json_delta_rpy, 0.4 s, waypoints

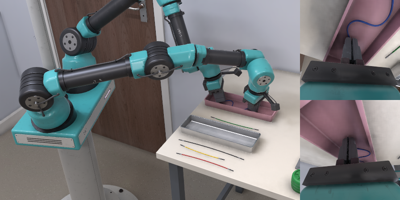R 809 29 820, -12 23 -96, -55 -83 -13, 1. L 673 81 819, 27 -3 -96, 2 -100 4, 1. Camera 840 -1431 1818, -25 80 -54, 97 24 -10

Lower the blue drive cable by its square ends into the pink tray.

{"right": {"position": {"x": 0.0, "y": 0.0, "z": 1.0}, "rotation": {"roll": 0.1, "pitch": 0.1, "yaw": 0.1}, "grip": 0.11}, "left": {"position": {"x": 0.0, "y": 0.0, "z": 1.0}, "grip": 0.18}}
